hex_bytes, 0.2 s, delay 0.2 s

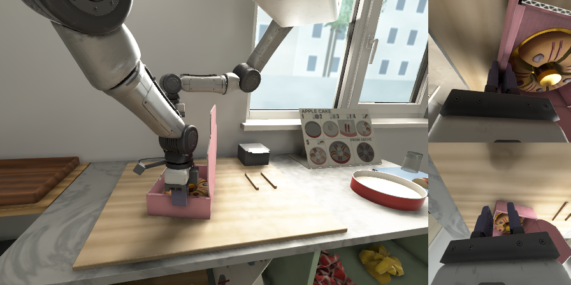R -162 185 766, 0 100 0, 93 0 37, 30. L -82 307 465, 0 100 0, 7 0 100, 9. Base. Camera 378, 1 29 96, 100 -3 0

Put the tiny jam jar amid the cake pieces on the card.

800800800800800800AF68057BB8007F17F786FAD2800800800
